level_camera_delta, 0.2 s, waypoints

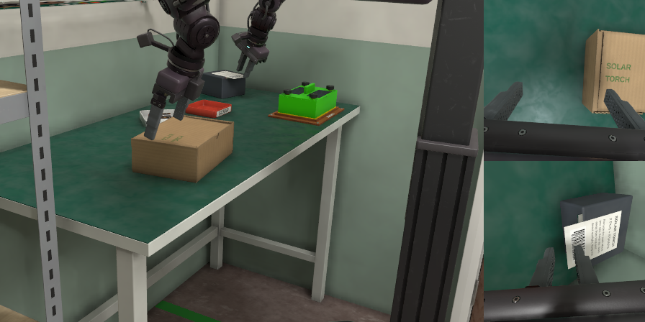R 20 356 1925, -27 88 40, -64 -47 61, 26. L -138 311 1090, -30 94 19, 35 -8 93, 110. Base. Camera 458, 1 33 94, 100 -4 0

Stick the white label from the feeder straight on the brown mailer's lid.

R498504503500500500500 L498501504500500500500 B501499500
